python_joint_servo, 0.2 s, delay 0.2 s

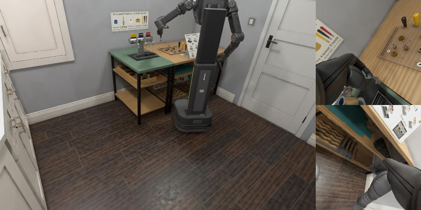R joints -40 14 -1 83 -1 -11 2, 164 -301 721, -7 -18 -98, 99 13 -10, 81, tips 13 -10 103, 18 89 104, 3 90 105, -11 90 102, -24 88 86. L joints 2 56 -14 99 39 -51 26, 487 396 988, 0 -1 -100, -100 -8 0, 0, tips 13 -30 104, 14 -46 105, 5 -38 54, -9 -35 49, -18 -35 44. Torso joints 924. Base. Camera -1855 707 1515, 83 -12 -55, -11 -99 5
right.servo_j([-0.694, 0.237, -0.009, 1.455, -0.018, -0.199, 0.031])
right.gripper.move(0.081)
right.move_thumb(0.013, -0.010, 0.103)
right.move_index(0.018, 0.089, 0.104)
right.move_middle(0.003, 0.090, 0.105)
right.move_ring(-0.011, 0.090, 0.102)
right.move_little(-0.024, 0.088, 0.086)
left.servo_j([0.035, 0.969, -0.253, 1.735, 0.682, -0.892, 0.461])
left.gripper.move(0.000)
left.move_thumb(0.013, -0.030, 0.104)
left.move_index(0.014, -0.046, 0.105)
left.move_middle(0.005, -0.038, 0.054)
left.move_ring(-0.009, -0.035, 0.049)
left.move_little(-0.018, -0.035, 0.044)
torso.move(0.924)
base.move(0.000, 0.000, 0.000)

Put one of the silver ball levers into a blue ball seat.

left.servo_j([-0.377, 1.315, 0.085, 1.708, 1.124, -0.688, 0.300])
left.move_thumb(0.013, -0.036, 0.102)
left.move_index(0.015, -0.039, 0.103)
left.move_middle(0.005, -0.037, 0.055)
left.move_ring(-0.009, -0.035, 0.048)
